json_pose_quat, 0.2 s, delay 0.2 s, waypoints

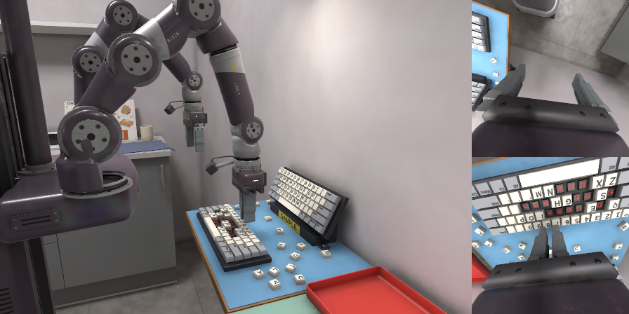R 394 -195 55, 0 0 -100, 10 100 0, 13. L 382 178 177, 0 0 -100, 0 100 0, 94. Base. Camera 67 -816 369, 42 88 -22, 90 -44 -2
{"right": {"position": [0.394, -0.195, 0.055], "rotation": [0.000, 0.050, 0.999, 0.000], "gripper": 0.013}, "left": {"position": [0.382, 0.178, 0.177], "rotation": [0.001, 0.000, -1.000, 0.000], "gripper": 0.094}, "base": [0.000, 0.000, 0.000]}

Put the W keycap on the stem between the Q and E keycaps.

{"right": {"position": [0.453, -0.280, 0.044], "rotation": [0.019, -0.042, 0.999, 0.002], "gripper": 0.023}, "left": {"position": [0.383, 0.178, 0.177]}}
